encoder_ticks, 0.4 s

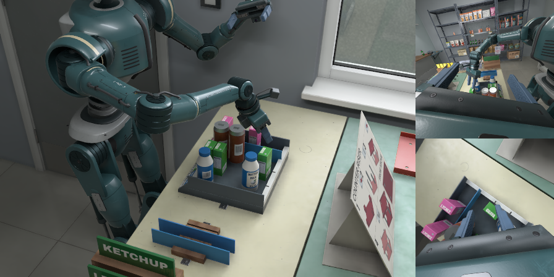R joints 87 22 -98 90 -103 57 24, 536 4 186, 29 32 -90, 74 -67 0, 47. L joints 26 36 20 107 -56 96 -61, 389 249 434, 6 -100 -7, -93 -3 -36, 110. Torso joints 485. Base. Camera 881 -1291 1152, -31 74 -59, 93 37 -1
3042,2302,928,3067,881,2693,2319,47,2348,2454,2270,3260,1414,3143,1359,110,485,0,0,2048

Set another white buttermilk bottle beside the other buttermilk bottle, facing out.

3031,2400,966,3088,1009,2681,1998,47,2348,2454,2270,3260,1414,3143,1359,110,485,0,0,2048
